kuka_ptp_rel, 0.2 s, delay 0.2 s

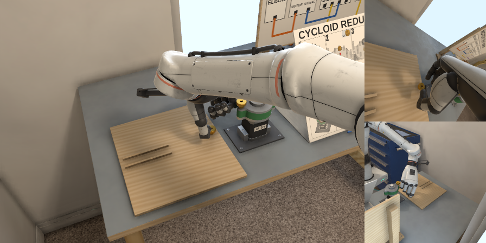R joints -8 12 102 -64 72 55, 622 -56 38, -15 -13 -98, 63 -78 1, 21, tips 24 37 154, 24 97 156, 9 62 105, -14 57 94, -30 55 85. Torso joints 300. Camera 107 315 635, 65 -35 -67, -53 -85 -7

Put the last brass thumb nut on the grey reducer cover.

PTP_REL {A1 0.04, A2 0.05, A3 0.23, A4 -0.01, A5 -0.27, A6 0.27}
GRIP(17.1)
SET_thumb({thumb_x 0.0, thumb_y 5.2, thumb_z 0.0})
SET_index({index_x 0.0, index_y -4.0, index_z 0.1})
